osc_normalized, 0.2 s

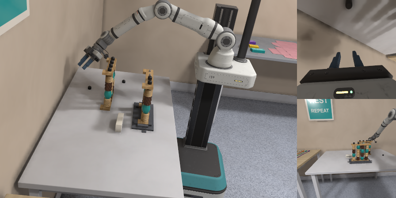R 192 -805 162, 50 -52 -69, 67 74 -7, 38. Base. Camera 1951 -324 916, -89 -3 -46, -10 99 12

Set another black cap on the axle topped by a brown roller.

[-0.116, 0.109, -0.226, 0.070, 0.007, 0.054, 0.31, 0.000, 0.000, 0.000]
